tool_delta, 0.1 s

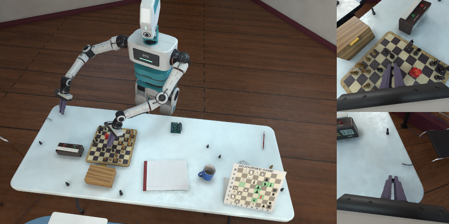R -794 1381 1115, -27 86 -44, -86 0 51, 8. L -375 1389 829, -39 87 -32, -64 0 77, 8. Base. Camera 2173, 3 77 64, 100 -4 0

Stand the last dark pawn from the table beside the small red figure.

R513500478500500500492 L500500501500500500492 B500500500
